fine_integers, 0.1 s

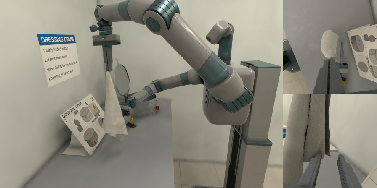R 683 84 222, 36 93 -7, 93 -36 0, 38. L 637 94 522, 0 0 -100, 98 -18 0, 2. Base. Camera 346 956 667, 14 -94 -31, -99 -14 -4
68324,8382,22219,-15350,-10574,-14292,3828,63692,9431,52152,24083,20091,5,163,0,0,0

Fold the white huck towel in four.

68325,8381,22219,-15348,-10573,-14294,3828,63672,9420,52172,24073,20106,10,0,13,-5,0
